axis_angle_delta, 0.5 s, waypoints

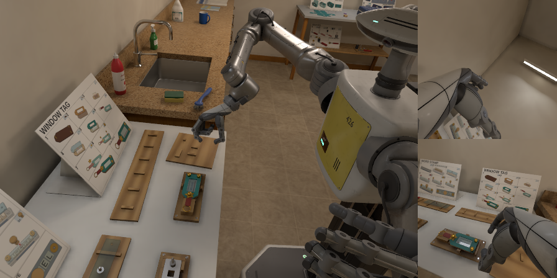R 479 -161 156, 5 46 -88, 99 -11 1, 24, tips 15 23 122, 17 79 123, 7 47 80, -11 43 71. L 341 427 492, 80 -60 3, -55 -75 -37, 104, tips 9 10 133, 25 -112 135, 7 -113 135, -11 -113 131. Base. Camera 508 642 765, -3 -80 -59, -100 -1 6

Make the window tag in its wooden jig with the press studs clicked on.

done
